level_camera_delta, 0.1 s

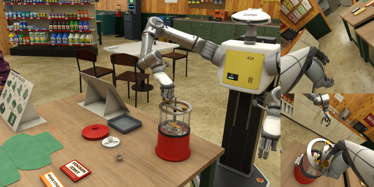R 140 501 1165, 0 100 0, 51 0 -86, 18, tips 15 27 134, 16 75 135, 7 47 80, -11 43 71. L 510 589 835, 0 100 0, 49 0 87, 56, tips 13 -15 134, 26 -87 135, 7 -87 135, -11 -43 72. Base. Camera 794, 0 37 93, 100 0 0

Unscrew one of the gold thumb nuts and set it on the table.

R500500501500500501499t500500500i500500500m500500500r500500500 L500500500500500500501t500500500i500500500m500500500r500499500 B500500500
